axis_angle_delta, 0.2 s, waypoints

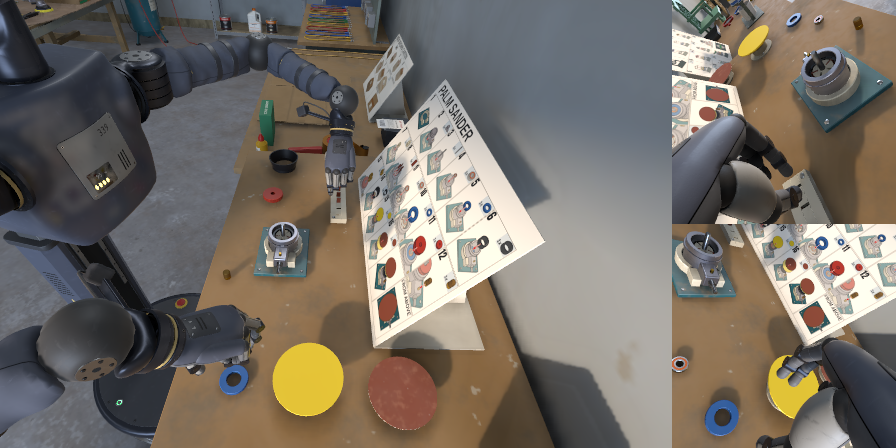R 443 -239 153, 0 0 -100, 64 77 0, 60, tips 15 9 124, 24 84 126, 6 84 125, -10 40 66, -22 39 59. L 502 267 93, 0 -1 -100, -16 99 -1, 3, tips 15 -34 125, 16 -60 126, 6 -43 74, -10 -40 66, -21 -39 59. Base. Camera 624 -430 656, -10 70 -70, 98 20 6

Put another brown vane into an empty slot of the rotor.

right position: 0.0 0.0 0.0; rotation: -0.58 -0.55 -0.60 0.2; gripper: 6.1; thumb: 0.0 0.0 0.0; index: 0.0 0.0 0.0; middle: 0.0 0.0 0.0; ring: 0.0 0.0 -0.1; little: 0.0 0.0 -0.1
left position: 1.3 3.3 -1.6; rotation: 0.43 -0.04 0.90 0.6; gripper: 0.3; thumb: 0.0 0.0 0.0; index: 0.0 0.0 0.0; middle: 0.0 0.0 0.0; ring: 0.0 -0.1 -0.1; little: 0.0 0.0 0.0
base: 0.1 0.0 0.0
